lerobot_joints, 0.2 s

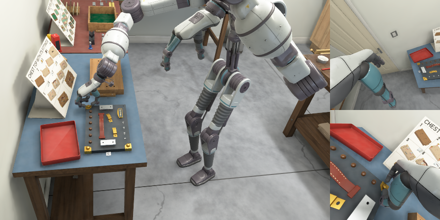R joints 78 34 -96 81 35 -56 79, 805 -154 826, 0 0 -100, 99 -17 0, 14, tips 24 34 133, 26 82 135, 9 55 93. L joints 90 65 -42 103 73 -98 29, 646 428 1415, 0 0 -100, -100 0 0, 119, tips 21 14 152, 30 -130 154, 6 -130 154. Torso joints 555. Base. Camera 1181 1109 1906, -45 -63 -64, -86 51 10
{"right_j1.pos": 78.2, "right_j2.pos": 34.3, "right_j3.pos": -95.9, "right_j4.pos": 81.2, "right_j5.pos": 34.9, "right_j6.pos": -56.1, "right_j7.pos": 79.1, "right_grip.pos": 12, "right_thumb_x.pos": 24.0, "right_thumb_y.pos": 33.9, "right_thumb_z.pos": 132.9, "right_index_x.pos": 25.6, "right_index_y.pos": 82.2, "right_index_z.pos": 135.4, "right_middle_x.pos": 8.9, "right_middle_y.pos": 54.5, "right_middle_z.pos": 92.8, "left_j1.pos": 90.1, "left_j2.pos": 64.6, "left_j3.pos": -41.6, "left_j4.pos": 103.3, "left_j5.pos": 73.3, "left_j6.pos": -98.3, "left_j7.pos": 29.3, "left_grip.pos": 100, "left_thumb_x.pos": 21.4, "left_thumb_y.pos": 13.5, "left_thumb_z.pos": 151.9, "left_index_x.pos": 29.9, "left_index_y.pos": -129.6, "left_index_z.pos": 153.6, "left_middle_x.pos": 5.8, "left_middle_y.pos": -130.1, "left_middle_z.pos": 154.5, "t1.pos": 555.1, "forward.pos": 0.0, "left.pos": 0.0, "turn_left.pos": 0.0}

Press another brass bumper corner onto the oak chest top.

{"right_j1.pos": 78.1, "right_j2.pos": 34.2, "right_j3.pos": -95.9, "right_j4.pos": 81.0, "right_j5.pos": 34.7, "right_j6.pos": -56.0, "right_j7.pos": 79.2, "right_grip.pos": 12, "right_thumb_x.pos": 24.0, "right_thumb_y.pos": 34.4, "right_thumb_z.pos": 132.9, "right_index_x.pos": 26.2, "right_index_y.pos": 81.9, "right_index_z.pos": 135.3, "right_middle_x.pos": 8.9, "right_middle_y.pos": 54.5, "right_middle_z.pos": 93.0, "left_j1.pos": 90.0, "left_j2.pos": 64.6, "left_j3.pos": -41.6, "left_j4.pos": 103.2, "left_j5.pos": 73.3, "left_j6.pos": -98.2, "left_j7.pos": 29.3, "left_grip.pos": 100, "left_thumb_x.pos": 21.4, "left_thumb_y.pos": 13.5, "left_thumb_z.pos": 151.9, "left_index_x.pos": 29.9, "left_index_y.pos": -129.6, "left_index_z.pos": 153.6, "left_middle_x.pos": 5.8, "left_middle_y.pos": -130.1, "left_middle_z.pos": 154.5, "t1.pos": 555.2, "forward.pos": 0.1, "left.pos": 0.1, "turn_left.pos": 0.0}
